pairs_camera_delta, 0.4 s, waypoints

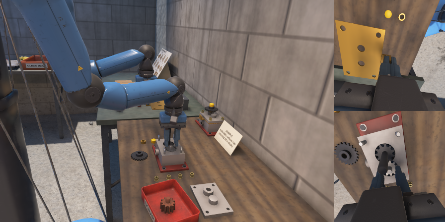R 18 123 893, -5 93 36, 98 -2 18, 28. L -98 -44 1081, -4 93 36, -97 4 -22, 4. Base. Camera 517, 4 -93 -36

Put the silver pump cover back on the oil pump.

R: position x=+34 y=-17 z=-70 rotation rx=+0.1 ry=-0.5 rz=-0.3 grip=+14 | L: position x=+13 y=+17 z=-51 rotation rx=+0.0 ry=-0.3 rz=-0.1 grip=-4 | base forward=+0 left=+0 turn_left=+0.0
